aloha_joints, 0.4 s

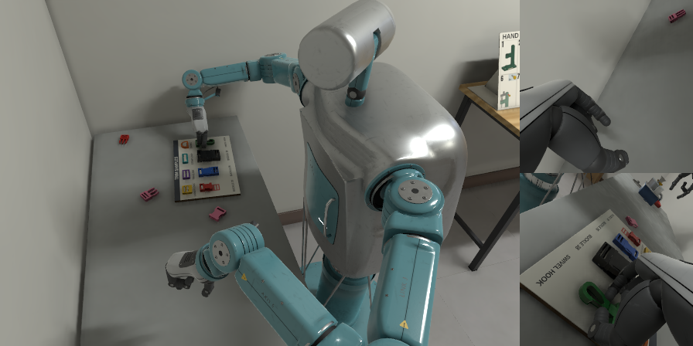R joints 8 70 0 85 108 -84 -93, 385 -468 6, 0 0 -100, 10 99 0, 5, tips 19 32 106, 18 59 108, 7 45 63. L joints 93 59 -79 125 66 -65 39, 498 178 153, 0 0 -100, -86 51 0, 25, tips 15 -19 124, 15 -75 126, 7 -43 74. Torso joints 211. Base. Camera 488 613 852, -21 -71 -67, -97 26 2
[1.625, 1.033, -1.377, 2.184, 1.149, -1.138, 0.679, 0.26, 0.015, -0.019, 0.124, 0.015, -0.075, 0.126, 0.007, -0.043, 0.074, 0.132, 1.223, 0.000, 1.483, 1.881, -1.467, -1.625, 0.05, 0.019, 0.032, 0.106, 0.018, 0.059, 0.108, 0.007, 0.045, 0.063, 0.211, 0.000, 0.000, 0.000]

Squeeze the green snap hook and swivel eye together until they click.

[1.625, 1.033, -1.377, 2.184, 1.149, -1.138, 0.679, 0.26, 0.015, -0.019, 0.124, 0.014, -0.075, 0.126, 0.007, -0.044, 0.073, 0.084, 1.279, 0.080, 1.533, 1.931, -1.491, -1.577, 0.11, 0.018, 0.028, 0.106, 0.017, 0.065, 0.108, 0.007, 0.043, 0.071, 0.211, 0.000, 0.000, 0.000]
